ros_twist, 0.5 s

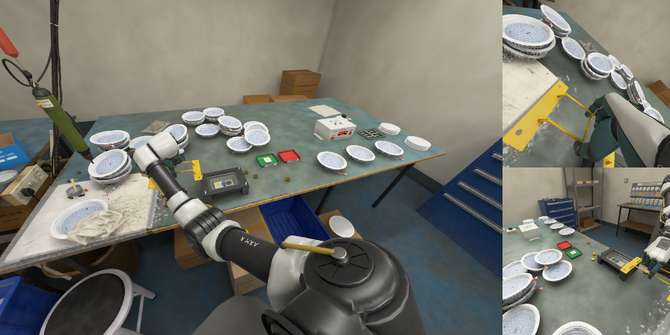R 694 -228 138, 0 0 -100, 91 -42 0, 32, tips 15 14 124, 15 79 125, 6 44 66, -10 41 59, -22 40 53. Base. Head -45 38. Camera 91 -63 643, 51 -56 -66, -70 -71 5

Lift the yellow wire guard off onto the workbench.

twist: {linear: {x: 0.017, y: 0.022, z: -0.182}, angular: {x: 0.00, y: 0.00, z: 0.00}}
gripper: {position: 0.017}
thumb: {thumb_x: 0.000, thumb_y: 0.000, thumb_z: 0.000}
index: {index_x: 0.000, index_y: 0.000, index_z: 0.000}
middle: {middle_x: 0.000, middle_y: 0.000, middle_z: 0.000}
ring: {ring_x: 0.000, ring_y: 0.000, ring_z: 0.000}
little: {little_x: 0.000, little_y: 0.000, little_z: 0.000}
cmd_vel: {linear: {x: 0.000, y: 0.000}, angular: {z: 0.000}}
head: {pan: 0.00, tilt: 0.00}
